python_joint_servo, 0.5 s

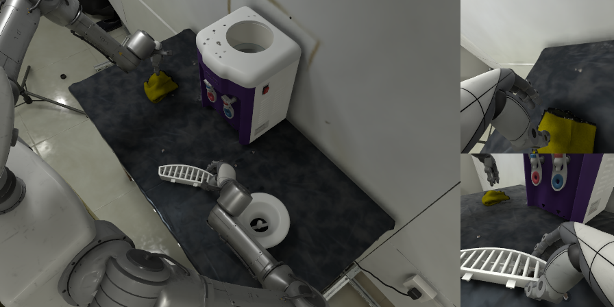R joints 33 48 -77 115 14 -31 86, 481 -27 29, -21 53 -82, 93 36 0, 40, tips 14 21 134, 25 79 136, 7 76 135, -11 71 131. L joints 88 57 -135 92 44 -43 130, 709 427 86, -1 1 -100, -75 -66 0, 48, tips 13 -19 134, 25 -83 135, 6 -83 135, -11 -83 131. Torso joints 755. Base. Camera 100 -424 1088, 41 32 -85, 64 -77 1
right.servo_j([0.575, 0.834, -1.345, 2.011, 0.248, -0.541, 1.505])
right.gripper.move(0.040)
right.move_thumb(0.014, 0.021, 0.134)
right.move_index(0.025, 0.079, 0.136)
right.move_middle(0.007, 0.076, 0.135)
right.move_ring(-0.011, 0.071, 0.131)
left.servo_j([1.540, 1.000, -2.355, 1.608, 0.772, -0.748, 2.274])
left.gripper.move(0.048)
left.move_thumb(0.013, -0.019, 0.134)
left.move_index(0.025, -0.083, 0.135)
left.move_middle(0.006, -0.083, 0.135)
left.move_ring(-0.011, -0.083, 0.131)
torso.move(0.755)
base.move(0.000, 0.000, 0.000)

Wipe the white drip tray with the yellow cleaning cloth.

right.servo_j([0.575, 0.834, -1.347, 2.009, 0.245, -0.538, 1.508])
right.gripper.move(0.025)
right.move_thumb(0.014, 0.040, 0.130)
right.move_index(0.024, 0.068, 0.133)
right.move_middle(0.007, 0.070, 0.133)
right.move_ring(-0.011, 0.069, 0.130)
left.servo_j([1.359, 0.995, -2.184, 1.537, 0.682, -0.797, 2.252])
left.move_thumb(0.014, -0.019, 0.134)
left.move_index(0.025, -0.082, 0.135)
